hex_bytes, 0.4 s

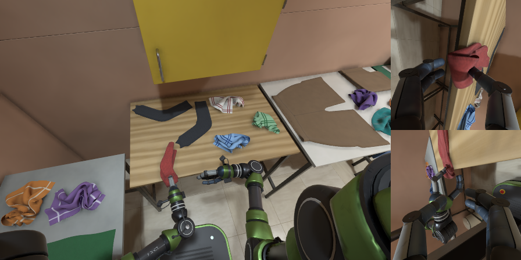R 34 779 273, -88 47 -9, 47 88 5, 34, tips 0 -26 145, 12 25 147, -12 25 146. L -117 844 274, -26 61 75, -19 -80 58, 43, tips 0 31 145, 12 -29 147, -12 -29 147. Base. Head -9 54. Camera 1622, 0 81 58, 100 0 0

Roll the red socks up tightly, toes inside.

800800800800800800BAC80080080080080080080080080080184080C7A880980DB6B8007FA8088008098038008137FF800800800800800
